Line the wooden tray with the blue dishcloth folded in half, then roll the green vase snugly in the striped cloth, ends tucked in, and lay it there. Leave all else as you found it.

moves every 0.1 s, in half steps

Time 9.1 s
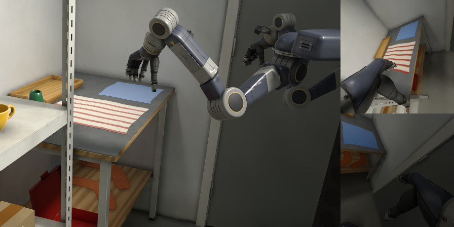C520 R605589667501600500453500588096t515488623i521606624m504606625r487607622l472604602e641605617 L496588554500600500547500412096t515512623i521394624m504394625r487393622l472396602e559590528

R503498499 L503498499
R503492499 L503492499
R503480499e500480500 L504478499e500480500
R504466499e503466499 L504464499e500464500
R504458499e503460499 L503458499e500460500
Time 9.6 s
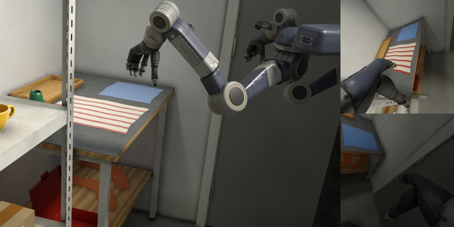C520 R605584667501600500453500588096t515488623i521606624m504606625r487607622l472604602e641601617 L496582554501600500547500412096t515512623i521394624m504394625r487393622l472396602e559586527

R503464499e501464498 L503464499e500466500
R503478499e501478498 L502478501e500478500
hold
hold
hold
hold
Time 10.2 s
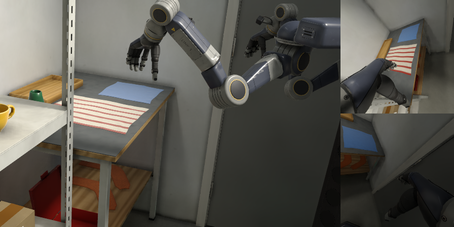C520 R605580667501600500453500588096t515488623i521606624m504606625r487607622l472604602e641596617 L496579554501600500547500412096t515512623i521394624m504394625r487393622l472396602e559581527

L504496499
R508504502501500503500 L520502517502500501500
R519514506505498504500e512514481 L547514549505502504500
R528522511507496504500e518522470 L571524575507504504500
R532526512507498504500e520526469 L583526589508504502500
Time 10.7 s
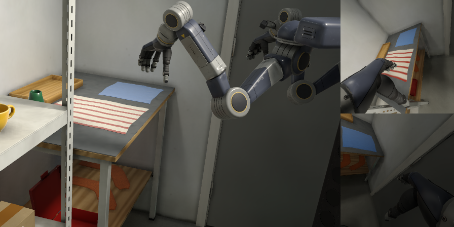C520 R609584669498600504451496587096t515488623i521606624m504606625r487607622l472604602e643599613 L507583566498600503546504411096t515512623i521394624m504394625r487393622l472396602e562590529

R532528512509498505500e525526468 L585528594510504503500
R530528510509496505500e527526469 L585530594510504503500
R532528510509496505500e528530477 L585530594510504503500
R532530510507498504500 L587530595510506503500
R532530512507498504500 L587528595510506503500
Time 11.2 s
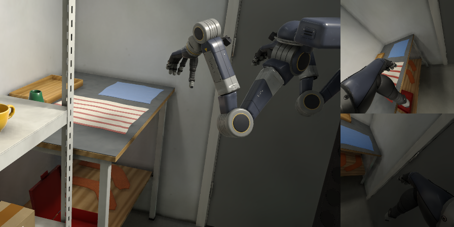C520 R616591672494599510449488585096t515488623i521606624m504606625r487607622l472604602e651607607 L528590591495599511542512410096t515512623i521394624m504394625r487393622l472396602e569609539

R532528512509496505500 L585528596510504503500
R532528512509496505500 L585530594510504503500e533546542
R532528510509496505500 L586530592510506503500e535544541
R532528510508498507500 L586528592510506503500e537542548
R532530512506498506500 L585528594510504503500e542540551
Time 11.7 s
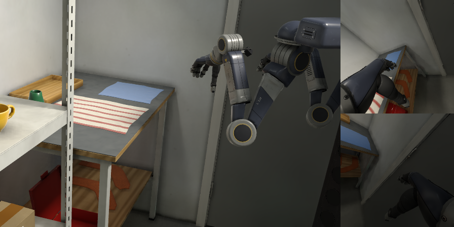C520 R625600676487597519447477582096t515488623i521606624m504606625r487607622l472604602e663619608 L553600621492598520538522410096t515512623i521394624m504394625r487393622l472396602e578622552

R532530512507496504500 L585530594510504503500e546538553
R532528512507496504500 L584530592510504503500e551536550
R532528512509498505500 L584528592510504503500
R530528510509498505500 L583528594509504505500
R530526510506496506500 L583528589509504505500
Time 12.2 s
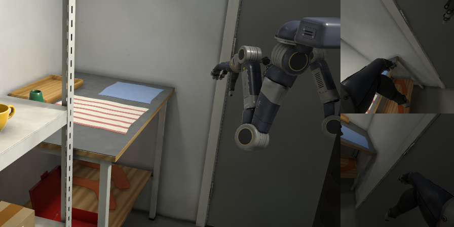C520 R632608680483595525446470579096t515488623i521606624m504606625r487607622l472604602e683630612 L574607645490596528534529411096t515512623i521394624m504394625r487393622l472396602e592631565

R529524509506496506500 L576526583509504505500
R521518507505498504500 L555518559507504504500
R510508503 L525508527504502501500
hold
hold
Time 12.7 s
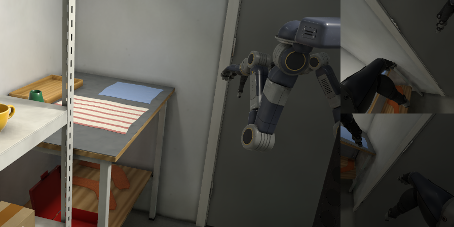C520 R636612682480594528446466577096t515488623i521606624m504606625r487607622l472604602e697633616 L585611658488594532531534411096t515512623i521394624m504394625r487393622l472396602e598633570

hold
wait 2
R503498497
R503498497
hold
hold
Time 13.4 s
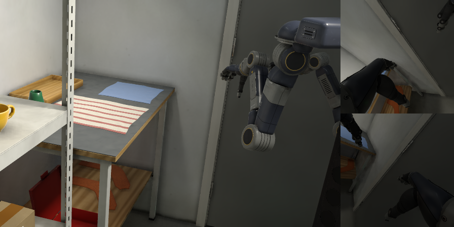C520 R636612682480594528446466577096t515488623i521606624m504606625r487607622l472604602e697633616 L585612658489594532531534411096t515512623i521394624m504394625r487393622l472396602e598633569

B502501502
B508504509
B516507520
B524511530
B532516539
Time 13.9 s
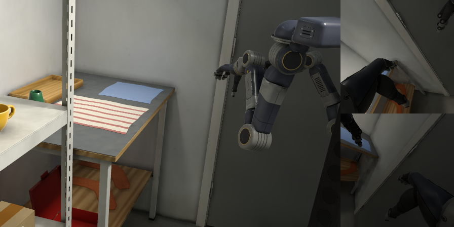C520 R626611684478594527442465573096t515488623i521606624m504606625r487607622l472604602e689633622 L576611657486594532536535413096t515512623i521394624m504394625r487393622l472396602e593633570

B539520547
B544522555
B549525561
B553528567
B557530571
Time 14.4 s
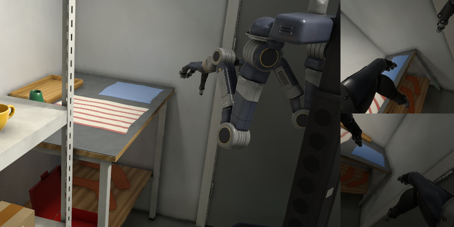C520 R580612687473594521427466559096t515488623i521606624m504606625r487607622l472604602e655633640 L537611650480594528554534423096t515512623i521394624m504394625r487393622l472396602e573633568

B559531573
B559531574
B559531574
B558531572
B555530569
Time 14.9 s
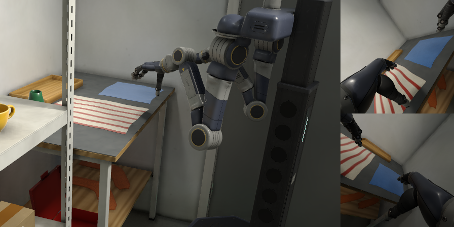C520 R521612675468594512413466536096t515488623i521606624m504606625r487607622l472604602e607633652 L490612628473594521574534442096t515512623i521394624m504394625r487393622l472396602e548633560

B552527565
B547524560
B542521552
B536518544
B529514536
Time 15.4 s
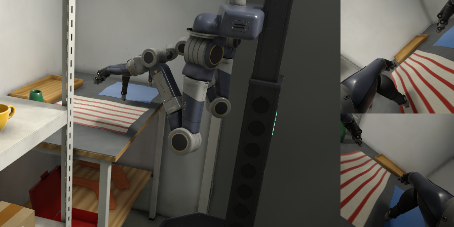C520 R479612655466594505407466516096t515488623i521606624m504606625r487607622l472604602e569633651 L460612602469594515585534459096t515512623i521394624m504394625r487393622l472396602e532633549

B521510526
B513506516
hold
hold
hold
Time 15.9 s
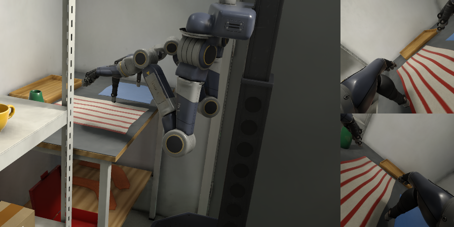C520 R470612649466594503407466511096t515488623i521606624m504606625r487607622l472604602e560633650 L454611595468594513587534464096t515512623i521394624m504394625r487393622l472396602e528633545

hold
hold
hold
hold
hold
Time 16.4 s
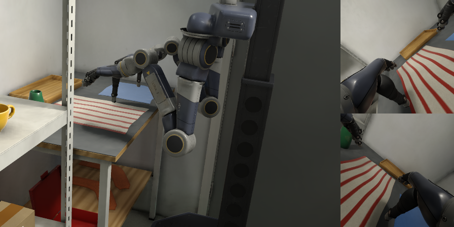C520 R470612649466594503407466511096t515488623i521606624m504606625r487607622l472604602e560633650 L453612595468594513587534464096t515512623i521394624m504394625r487393622l472396602e528633545

hold
Lr500502500
Li501500500m501500500r500520501l501508504
Li502500500r501551487l503537506
Li502500500m502500500r502562457l507561486
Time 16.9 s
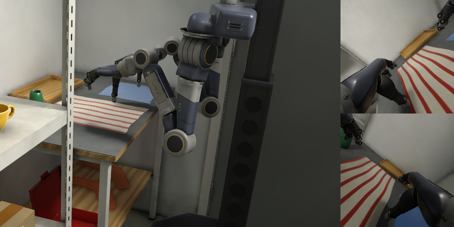C520 R470612649466594503407466511096t515488623i521606624m504606625r487607622l472604602e560633650 L454612595468594513587534464096t515512623i523395624m505394625r488433616l474422609e528633545

Lr502541448l506552460
Ll504525456
Lr501501485l500503475
Lr500500495l501500492
Lr500500498l501500498
Rr500499500 Lr500500498l500500498
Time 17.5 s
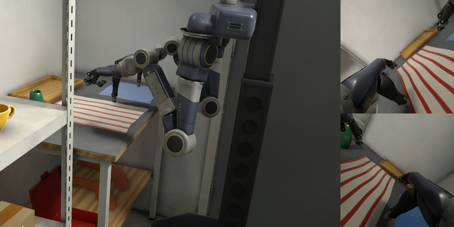C520 R470612649466594503407466511096t515488623i521606624m504606625r487607622l472604602e560633650 L454612595468594513587534464096t515512623i523394624m506394625r490460567l479461563e528633545

Ri501500500m501500500r500480501l501492504 Ll500500498
Ri502500500m502500500r501448487l503463506 Ll500500498
Ri502500500r502438457l507439486 Ll500500498
Rr502460447l506448460
Rr502487462l504475456
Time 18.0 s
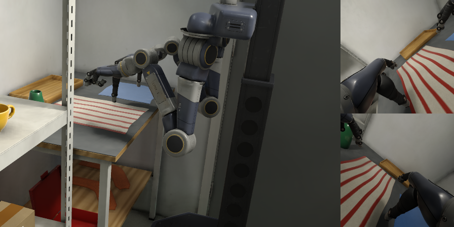C520 R470612649466594503407466511096t515488623i523606624m506606625r489541582l478542589e560633650 L454612595468594513587534464096t515512623i523394624m506394625r490460566l478461560e528633545

Rr501499488l500497475
Rr500500498l501500492
R503500505r500500498l501500498 L502500507
R505504531l500500498 L507504536
R508510559r500500498l500500498 L514510567
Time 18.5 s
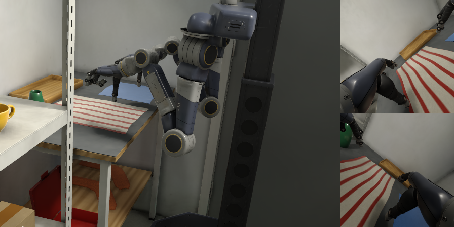C520 R471612652466594504407466511096t515488623i523606624m506606625r490540568l479539563e560634652 L454612598468594513587534464096t515512623i523394624m506394625r490460566l478461560e526632545

R511512577r500500498l500500498 L516514587
R512512581l500500498 L518514594
R512512581 L518512594e417480516
R512514581 L518512594e416476528
R512514581 L518514594e427476544
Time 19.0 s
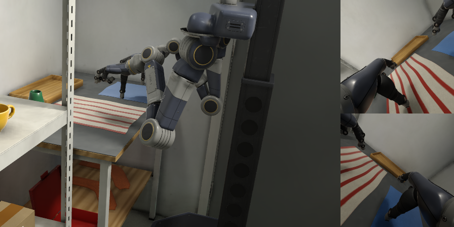C520 R473616674466594503407466511096t515488623i523606624m506606625r490540566l479539560e566634663 L458616624468594513587534464096t515512623i523394624m506394625r490460566l478461560e507628549

R512512581 L518514594e438476556
R510514581 L518512594e446476563
R511516579t500501500m500499500 L519512592t500499500m500501500e455474568
R511516579501500498500 L519514592501502498500e463472570
R511516579502500494500t500504501i500495501m500496500 L517516591499502496500t500496501i500505501m500504500e470470574
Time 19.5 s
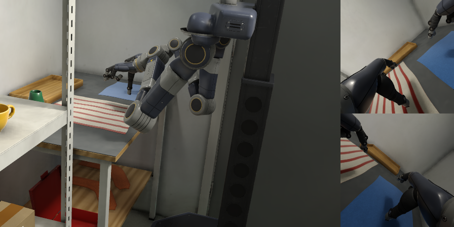C520 R476621697466594502407466511096t515489623i523606624m506606625r490540566l479539560e551633650 L463620650469594513587534464096t515511623i523394624m506394625r490460566l478461560e492621567

R509520578502500488500t500505501i500494501 L515522591497500491500t500495501i500506501e478468577
R509526578500500481500t500511503i500491502m500494501r500501499l500500498 L515526591493500483500t500489503i500509502m500506501r500499498l501500498
R507530576498498474500t500506500i501495500m500495500r500500501l500500499 L513530586491502476500t500494500i501505500m500505500r500499500l501500500
R507532571499498470500t500508500i501492500m500492500r500500501 L511534579490502472500t500492500i501508500m500508500r500500501
R505532564500500468500t500507499i500491499m500489499 L509534572488502471500t500493499i500509499m500511499
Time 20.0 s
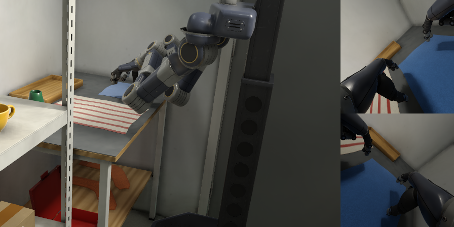C520 R478629718485599501402485509081t515500625i524594626m506597625r490540566l478539559e524625658 L467628675486599505591515462081t515500625i524406626m506403625r490460566l479461560e489611589

R504528554498500472500t500501500i500499500m500498500 L509528564490502474500t500499500i500501500m500502500
R503514530499500483500t500513500i499494500m500493499r500500498l501500499 L506516535495502484500t500487500i499506500m500507500r500500498l500500498
Rt500501500i500499500m500499500r500500499l501500501 L502504507t500499500i500501500m500501500r500499500l500500499
Rt500512500i500492500m500492500r500500498l500500499 Lt500488500i500508500m500508500r500500499l500500499
R501498496t500498500i500501500m501499501r500500501l500500501 L501500496502500501500t500503500i501500500m500502500r500500501l500500501
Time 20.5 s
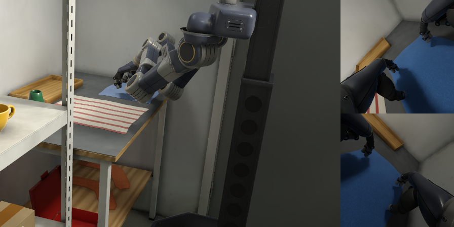C520 R479633726499600500400499509064t515509625i524587626m506588625r490540565l479539559e519622665 L468632684499600500592501461064t515491625i524413626m506412625r490460565l479461559e490606598

Rt500509499i500496500m500495500r500500499l500500499 L501500498t500492500i500504500m500505500r500500499l500499500
Rt500495499i500502500m500501500r500500501l500500501 Lt500505499i500498500m500499500r500500501l500500501
Li500498500
R501496496 L501498496
R502496494t500497500 L502498494
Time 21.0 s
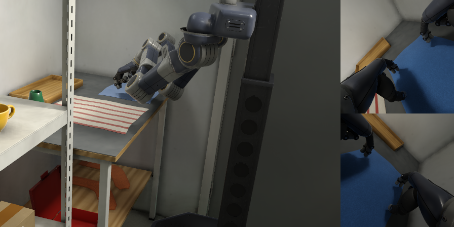C520 R479633726499600500400499509064t515507624i524587626m506587625r490540566l478539559e519622665 L468633684499600500592501461065t515493624i524413626m506413625r490460566l479461560e490606598

hold
hold
R501498498
hold
R500506500 L501506498
R499522504 L497520495
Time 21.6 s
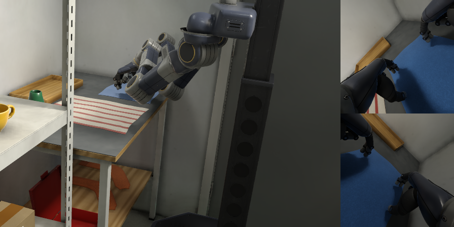C520 R479634726499600500400499509066t515506624i524587626m506587625r490540566l478539559e519622665 L468634683499600500592501461066t515494624i524413626m506413625r490460566l479461560e490606597

R499530504e507506492 L495530494
R501528503 L497528497
R500524500 L501526498
R503522499 L501522496
R503516499 L501516498
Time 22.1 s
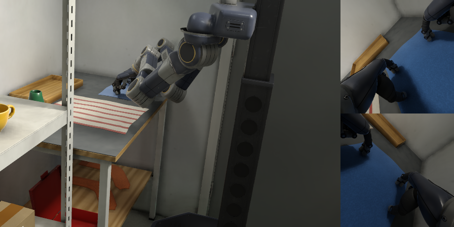C520 R478640727499600500400499509066t514506624i524587626m506587625r490540566l478539559e522624663 L467640683499600501592502461066t515494624i524413626m506413625r490460566l479461560e491609596

R503514499
hold
hold
Lt500499501
R502512501t502500501 L503512497m501499501
R502508501m501501500 L503510497e495500496
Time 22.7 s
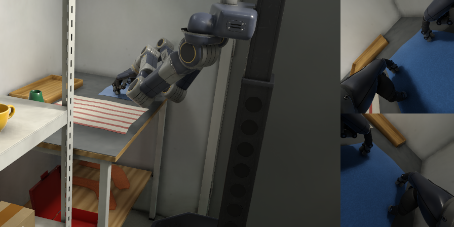C520 R478640727500600500400500509066t514506624i524587626m506587625r490540566l478539559e522624663 L467640683499600501592501461066t515494624i524413626m506413625r490460566l479461560e491609596

Rt501503500m500499500 L501508498t500498500m500501500
Rt501512500i500496500m500495500r500500499l500500499 Lt501490500i500504500m500505500r500500499l500500499
Rt501521499i500492500m500491499r500500497l501500497 L503508497t501480499i499509500m500509499r500500497l501500497
Rt502526497i499489499m500489498 Lt502474497i499511499m500511498
Rt502525496i499489499m500489498r500500497l501501497 Lt502476496i499512499m500511498r500500497l501499497
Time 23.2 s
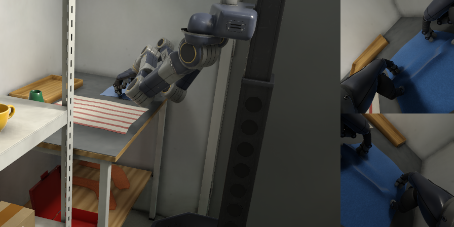C520 R478640727499600500400499509037t515526623i523579625m506577624r490540563l479539557e521624663 L468640683499600501592501461037t516474623i523421625m506423624r490460563l479461557e490608596

Rt502517497i499488499m500490499r500500497l501501497 Lt501483496i499512498m500511498r500500497l501500497
R504506499t500505499i500491499r500500497 Lt500496499i500509499m500507500r500500497l501500498
Rt499498502i500493500m500497501r500500497l500500498 Lt499503502i500506500r500500497l500500498
R506506500501500498500t499495502m500499501r500500497l500500498 Lt499506503m500501502r500500497l500500498
Rt499495502r500501498 Lt499505502i500502501
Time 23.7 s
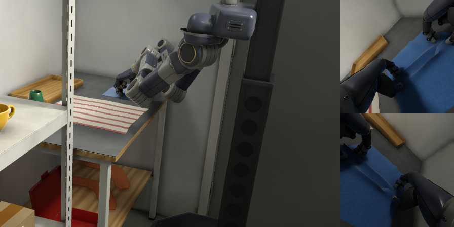C520 R478640727498600500400498509022t516533622i524571625m506569624r491540559l479540553e522624663 L467640683498600501592502461023t516469623i524430625m506432624r491460559l479461553e490609595

Rt500495501i500498500m500500501 Lt500504501i500501500m500500501l500500499
Rt500493501i500501500m500502501r499500503l500500502 Lt500506501i500499500m500497500r500500502l500500502
Rt499489502i500502500m500504501r500499504l500499505 Lt500509501i500497500m500495500r499499505l500500505
Rt499489502i500503501m500505501r500500507 Lt500510502m500495501r500500505
Rt499489502 Lt500510502i500497501
Rt500488501m500503500l500500502 Lt500510501r500500502l500500502
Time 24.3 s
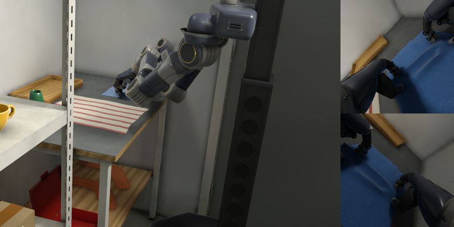C520 R478640727499600500400499509032t515526624i524573626m506573625r490540565l479539557e522624663 L467640683499600501592501461033t515475624i524427625m506428625r490460564l479461558e490608595

Rt500489501m500502500l500500502 Lt500509500r500500502
Rt500490501i499501500m500501500 Lt500509500m500499500
Rt500499501i500498500 Lt500497500i500502500m500501500
Rt501509499i499494499m500495499r500500499l500500499 Lt501485498i499507499m500506499r500499499l500500499
Rt502518497i499490498m500491498r500500497l501500497 Lt501476495i499511497m500510497r500500497l501500497
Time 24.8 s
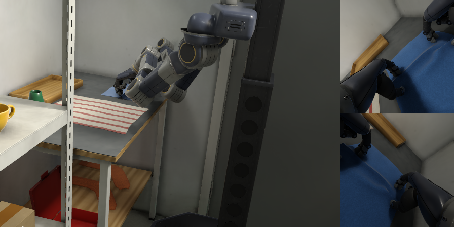C520 R478640727499600500400499509036t515522624i524571626m506573625r490540566l479539559e522624663 L467640683499600501592501461034t515477624i524428626m506429625r490460565l478461559e490608595

Rt502523494i499488497m500489497 Lt502477494i499511497m500510497
Rt502519495i499490498m500491498r500500497l501501497 Lt501485496i499509498m499507498r500500497l501499497
Ri499492498m500493498r500500497 Lt501492498i499507499m499505499r500500497l501499498
Rt500506499i499493499m499495499l500500498 Lt500496499i499506499m500504499l500500498
Rt500505499i499494499m499495499r500500497l500500498 Lt500496500i499506500m500504500r500500497l500500498
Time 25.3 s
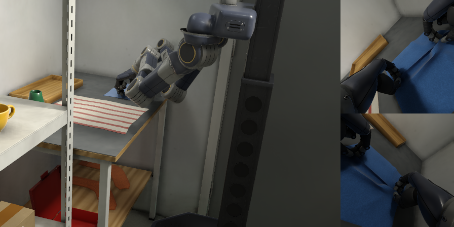C520 R478641727499600500400499509002t517544619i523560623m506561622r491540561l479540555e522624663 L467641683499600501592501461000t517454619i523440623m506441622r491460561l479460555e490609595

Rt500504499l500500498 Lt500498500i499504500l500500498
Rt499501500i500495499m500497500r499500497l500501498 L501504496t499501501i500503500m500502500r499499497l500499498
R504502501t500507498i499493499m500494499r499501498l500501498 L501504496t500494498i499507498m500506498l500499498
R504498501t500508497i499492498m500493498 L501500496t500492497i499508498m500506498
R504494499t501510496i499491497m500493497r500501499l500501499 L501494496m500506498r500499499l500499499
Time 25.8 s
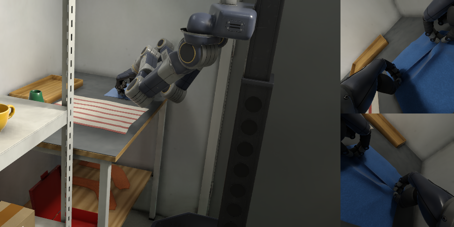C520 R478640727499600500400499509000t517543621i523558624m506559624r490541557l479541552e522624663 L467640683499600501592501461000t517455620i523441624m506442623r490459557l479459552e490609596

R504492499t501511496i499491497m500493497r500501499 L501492496t500491497i499508498m500507498
R503492499l500501499 L501492496r500498499
R501494498r500501499 L503494497t500490496i499509497m500507497
R501488498t501512495i498491497m500494498r500501499 L501488498t500489496i499510497m499508497
R501472498i498490497m500494498r500501499 L501472498
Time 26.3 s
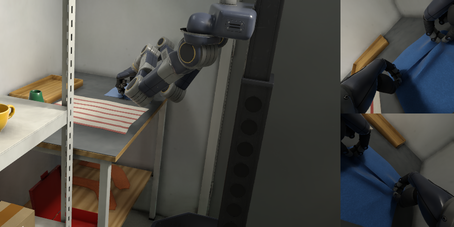C520 R478639727499600500400499509000t517544621i523557624m506557623r490542556l478542551e521624664 L467639683499600500592501461000t517455621i523442624m506443624r490457556l478458551e490608596

R501458496 L503460499
R503452497501500503500t501513495m499494498 L503454499t500488495i498510497m500509496
R503462499i499490496 L503460497501500503500
R501482498m500494497 L501480496t500487494
Rt501514494i498489496m500494497 L501496498500500500500i498511496m500508496
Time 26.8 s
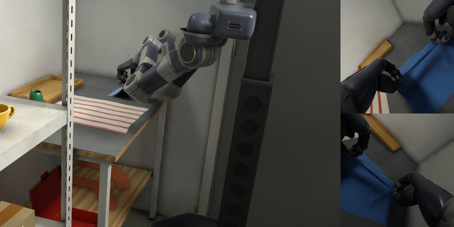C520 R478629727498600501400498509000t516544622i524557625m506555623r490543556l478542551e516621666 L468629683498600501592502461000t517455621i523442625m506445624r490457556l478458551e489605598

Rm500494497 L501500498
hold
R503498499t501514494
R503478497500500506500 L501480496503500505500
R501444496501500517500e477480505 L499444496507500517500
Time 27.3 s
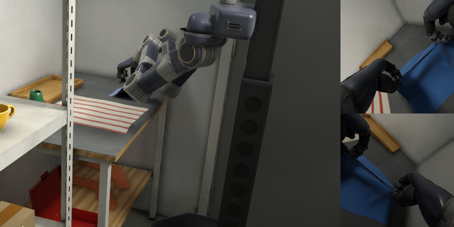C520 R478626727494600500401494509000t516544622i523557625m506555623r490543556l478542551e516620667 L467626683495600502592505461000t518455621i523442625m506445624r490457556l478458551e488605598

R490420493502500526500e467472504 L488420490511500525500
R469414484503500530500e467472498 L470416482512500527500
R448426477504500528500e471478486 L449428475510500526500
R429444471503500524500e477480474 L429444471508498521500
R416464467501498517500 L418464468507498517500
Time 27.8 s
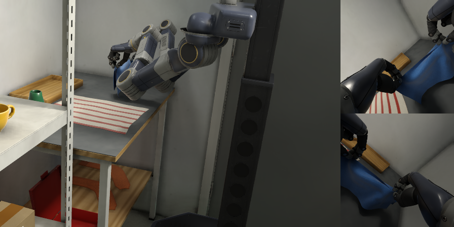C520 R466608723471596503405471509000t516544622i523557625m506555623r490543556l478542551e508614664 L455607679474596511588528463000t518455621i523442625m506445624r490457556l478458551e482601593

R410482467501498511500 L410482465505500512500
R408492466501500509500 L408494465502500507500e476498457
R406496466501500509500 L408496466503500505500e477496459
R406496466500500506500 L408496466505498506500e481496462
R406496466500500506500 L408496465505498506500
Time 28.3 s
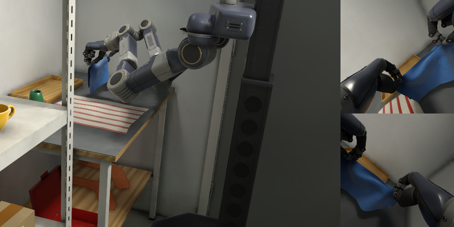C520 R437605713464593502407464507000t516544622i523557625m506555623r490543556l478542551e505611656 L426605669466593514586537465000t518455621i523443625m506445624r490457556l478458551e476601582

R405498468502500507500 L407498464502500507500
R407498468502500507500 L406498466502500507500
R408498466502500507500e483476486 L408496466505498506500
R405498468502500507500e481472488 L408496466505498506500
R405498468501500509500e478470495 L408496466502500507500
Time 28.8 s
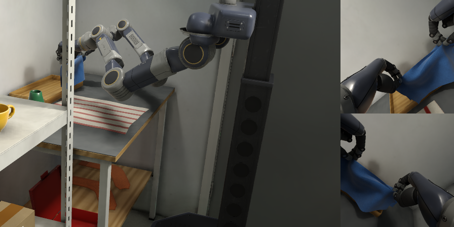C520 R409604704458591503409458507000t516544622i523557625m506555623r490543556l478542551e500604652 L399604660461591515584542466000t518455621i523443625m506445624r490457556l478458551e472598576

R407498468502500507500 L408498465502500507500
R407498468502500507500 L408498466504498508500
R407498470501500509500 L407498468504498508500
R409504482501500509500 L412502478504500508500
R417512497501500509500 L418512495504500508500
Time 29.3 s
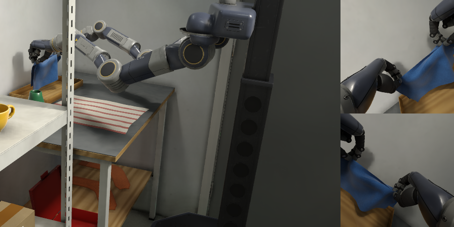C520 R383605696453588503412453505000t516544622i523557625m506555623r490543556l478542551e494594655 L373605652456588517582547467000t518455621i523443625m506445624r490457556l478458551e468590575

R442514505501500509500 L442512503502500507500
R477508505 L478504503503500505500
R499500502
hold
L504498499
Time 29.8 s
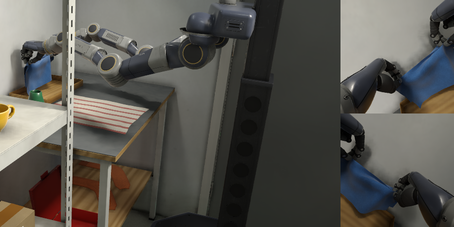C520 R377606697450587503414450505000t516544622i523557625m506555623r490543556l478542551e492591659 L367606653454587518580550468000t518455621i523443625m506445624r490457556l478458551e468586579

hold
hold
R503500503 L505498504
L506498502
hold
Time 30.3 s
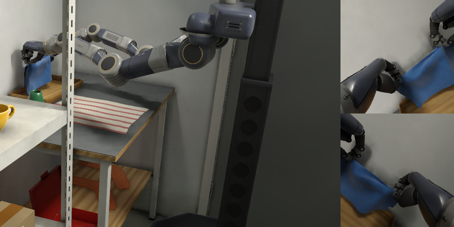C520 R377607697450587503414450505000t516544622i523557625m506555623r490543556l478542551e492591660 L368607653454587519581550468000t518455621i523443625m506445624r490457556l478458551e468586580

hold
hold
hold
hold
hold
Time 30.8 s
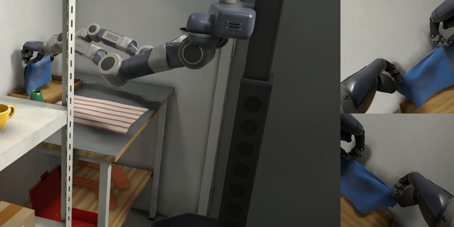C520 R377607697450587503414450505000t516544622i523557625m506555623r490543556l478542551e492591660 L367607653454587518581550468000t518455621i523443625m506445624r490457556l478458551e468586579

hold
hold
hold
hold
hold
hold
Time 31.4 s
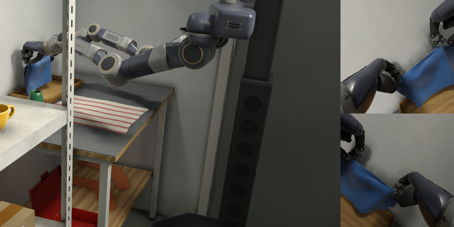C520 R377607697450587503414450505000t516544622i523557625m506555623r490543556l478542551e492591660 L367607653454587518581550468000t518455621i523443625m506445624r490457556l478458551e468586579

hold
hold
R503514499499506502500 L496516501501504503500
R504532499499508504500 L492532499501508503500
R516544495500504500500 L510544495499504497500t500486494
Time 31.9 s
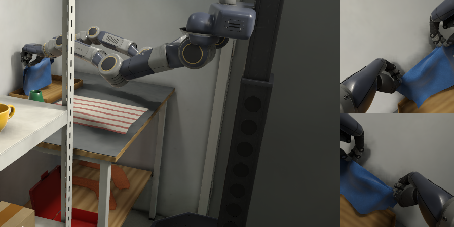C520 R377610697449586504414449508000t516544622i523557625m506555623r490543556l478542551e493593659 L366610654453586520579551466000t518455621i523443625m506445624r490457556l478458551e468587580

R530546493500500494500e513524485 L532544493497498495500e507528483
R540542492501496492500 L545544489497496495500e510536476
R543538491501496492500 L550540489498496493500
R542540488499496491500 L547540490497496491500
R538540491499498491500 L541538490495498490500
